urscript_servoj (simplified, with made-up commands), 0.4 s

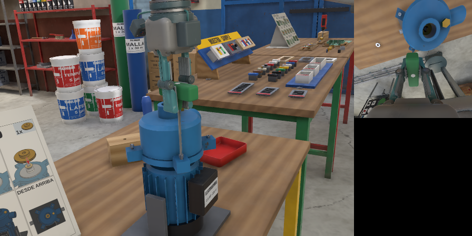R joints -17 103 158 158 0 -104 -146, 767 222 305, -3 0 -100, -29 -96 1, 20. Torso joints 613. Base. Camera 490 680 451, 50 -81 -31, -86 -51 -5
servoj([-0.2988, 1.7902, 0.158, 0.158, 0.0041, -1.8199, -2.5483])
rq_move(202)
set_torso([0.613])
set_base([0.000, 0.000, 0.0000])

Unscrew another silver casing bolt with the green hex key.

servoj([-0.3029, 1.7993, 0.159, 0.159, -0.0076, -1.8303, -2.9548])
rq_move(226)
set_base([0.000, 0.000, -0.0001])
